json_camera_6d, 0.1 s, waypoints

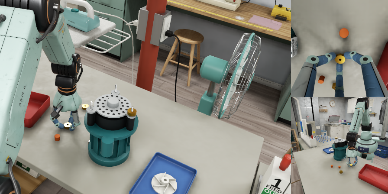R -277 98 1043, -13 80 58, -73 -48 49, 26, tips 0 -20 146, 19 11 147, -18 10 146. Base. Camera 733, 13 -81 -58
{"arm": {"position": [-0.277, 0.098, 1.043], "rotation": [-0.669, 0.362, -0.649, -0.731, -0.475, 0.489], "gripper": 0.026, "thumb": [0.000, -0.020, 0.146], "index": [0.019, 0.011, 0.147], "middle": [-0.018, 0.010, 0.146]}, "base": [0.000, 0.000, 0.000]}

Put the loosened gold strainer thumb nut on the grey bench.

{"arm": {"position": [-0.277, 0.098, 1.042], "rotation": [-0.669, 0.363, -0.648, -0.731, -0.475, 0.489], "gripper": 0.038, "thumb": [0.000, -0.027, 0.147], "index": [0.023, 0.014, 0.147], "middle": [-0.023, 0.014, 0.146]}, "base": [0.001, 0.000, 0.000]}
